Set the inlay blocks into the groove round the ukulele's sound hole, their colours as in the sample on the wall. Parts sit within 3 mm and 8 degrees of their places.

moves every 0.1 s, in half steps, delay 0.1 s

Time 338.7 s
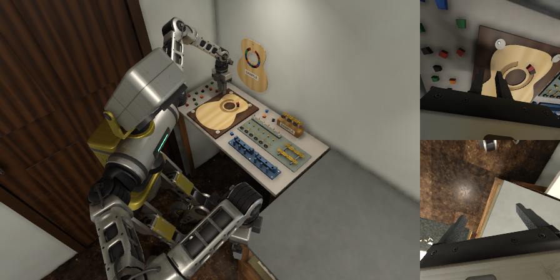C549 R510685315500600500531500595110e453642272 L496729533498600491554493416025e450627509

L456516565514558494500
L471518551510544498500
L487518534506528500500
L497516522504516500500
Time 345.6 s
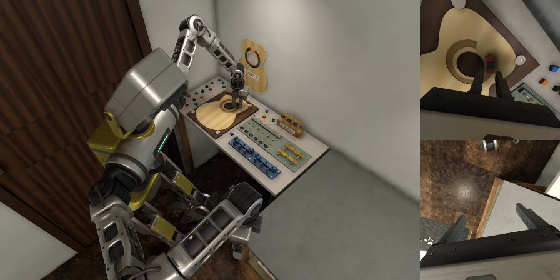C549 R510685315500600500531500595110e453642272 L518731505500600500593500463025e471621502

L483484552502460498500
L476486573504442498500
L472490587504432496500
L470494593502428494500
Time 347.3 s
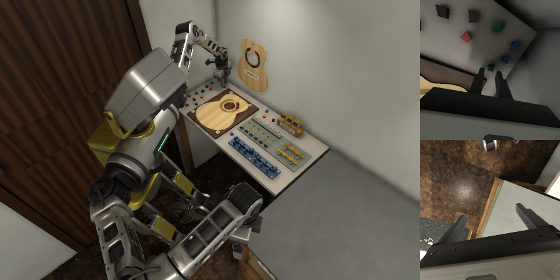C549 R510685315500600500531500595110e453642272 L502733554506599508560490579025e466629508

hold
L500512500500498500500
L500522502500496500500
L500524502
L500518502
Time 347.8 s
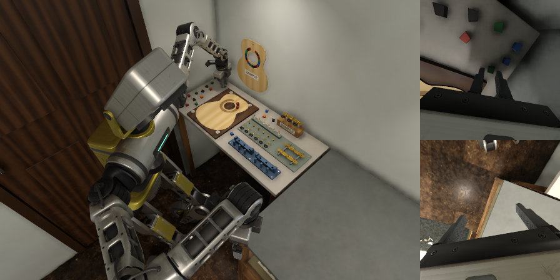C549 R510685315500600500531500595110e453642272 L502737554506600508559490580025e467632509

L500512500
L500506500
hold
L500500500500500500475
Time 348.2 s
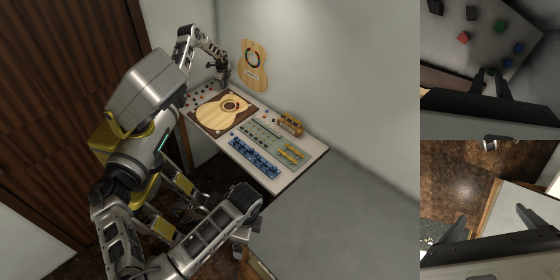C549 R510685315500600500531500595110e453642272 L502738554506599508559490580025e467633509

hold
hold
hold
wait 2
L500488500
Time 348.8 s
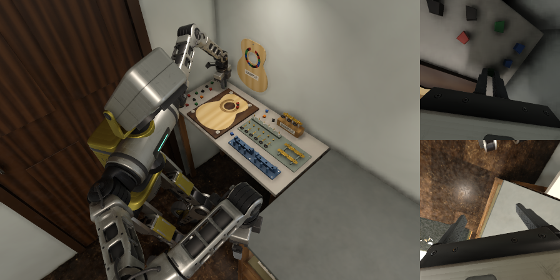C549 R510685315500600500531500595110e453642272 L502738554506599508559490580013e467633509

L500474498500502500500
L502472490500510500500
L507478476500520502500
L513482454500540502500
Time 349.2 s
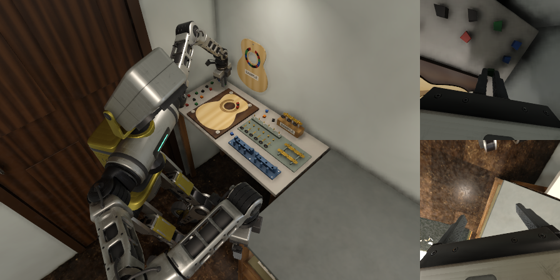C549 R510685315500600500531500595110e453642272 L503733551506600508564490576013e466628508

L518482434498558504500
L520482422498570502500
L522484417498574502500
L522488415496576502500e484482492
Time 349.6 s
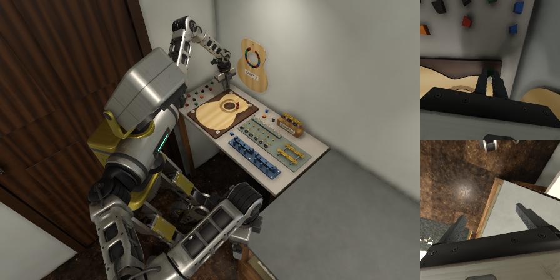C549 R510685315500600500531500595110e453642272 L507730536507600504593492537013e464622505

L522492415496576502500e486490496
L522494415498576500500e488492498
L522496413498576498500
L522500415498576496500
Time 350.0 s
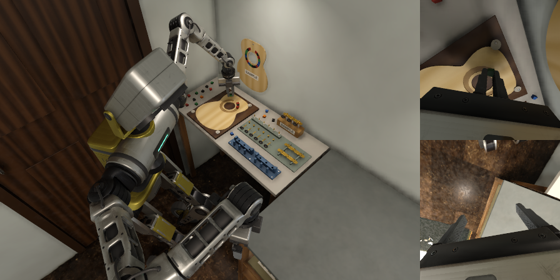C549 R510685315500600500531500595110e453642272 L512728517507600498598493481013e462620504

L522504419498572496500
L518508430498560498500
L513512446498546498500
L507514466498528498500
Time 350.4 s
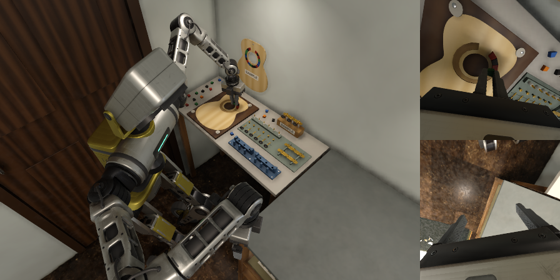C549 R510685315500600500531500595110e453642272 L516730502507600494579490440013e463621505

L504512484498514498500
L502508494
L500504498500502500500
hold
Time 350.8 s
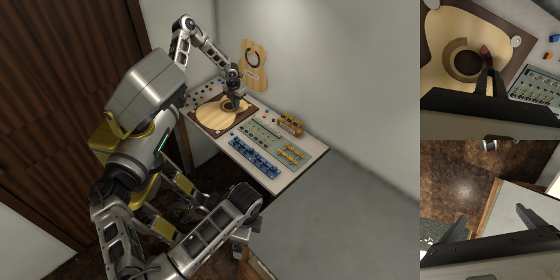C549 R510685315500600500531500595110e453642272 L516732500508599493575489435013e464623505

hold
hold
L500510502
L500520502
L502518502
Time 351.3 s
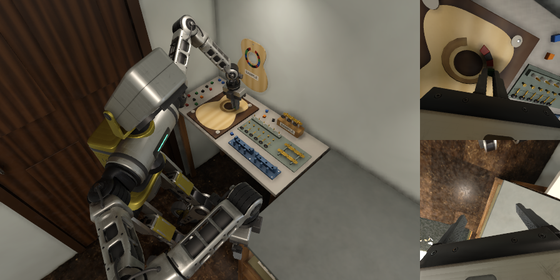C549 R510685315500600500531500595110e453642272 L516734500508599493575489434013e465624506

L500510500
L498506502
L496504504
L496504506502500502500
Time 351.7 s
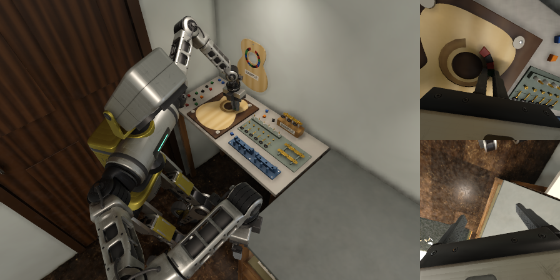C549 R510685315500600500531500595110e453642272 L516735500508599493575489434013e466625506

L496504506506500506500
L500506502508500510500
L502506498510500510500
L502506498506500506500
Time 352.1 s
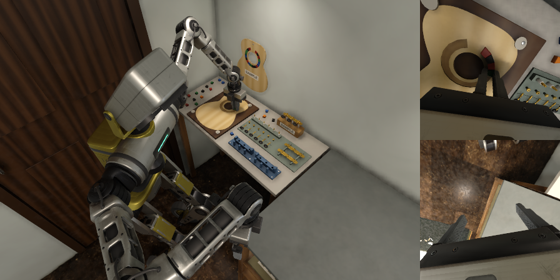C549 R510685315500600500531500595110e453642272 L516735501502600498575497434013e469625505

L502506498502500502500
hold
hold
L500502500500500500510
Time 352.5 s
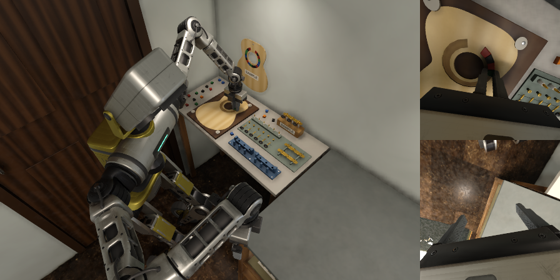C549 R509685315500600500531500595110e453642272 L516735501501600499575499434013e470625505

L500500500500500500509
hold
hold
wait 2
L500486500
